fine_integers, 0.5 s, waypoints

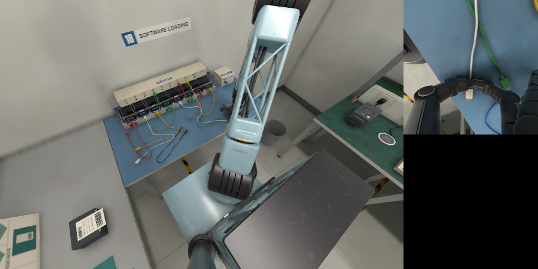R 404 -381 805, 7 -4 -100, 88 -47 8, 0, tips 0 -13 158, 30 125 157, 0 9 161, -30 125 157. Base. Camera -3 164 1631, 44 -31 -85, -57 -82 0
40376,-38121,80494,26387,15771,637,0,0,-1287,15823,3034,12479,15688,0,855,16082,-3034,12481,15662,0,0,0

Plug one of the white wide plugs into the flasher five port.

40399,-38143,81363,26383,15769,643,50,0,-969,15633,3034,11697,16301,0,208,15705,-3034,11677,16341,11,0,1
